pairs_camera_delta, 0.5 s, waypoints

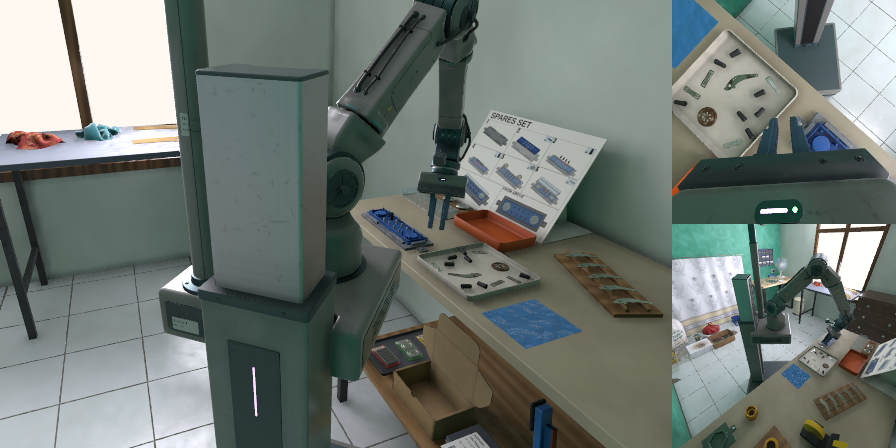R 242 1 1151, -15 99 -1, -95 -14 29, 16. Base. Camera 533, 2 -92 -40

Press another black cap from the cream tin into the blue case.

position x=+30 y=+31 z=-61 rotation rx=+11.4 ry=+50.9 rz=+8.7 | base forward=+0 left=+0 turn_left=+0.0
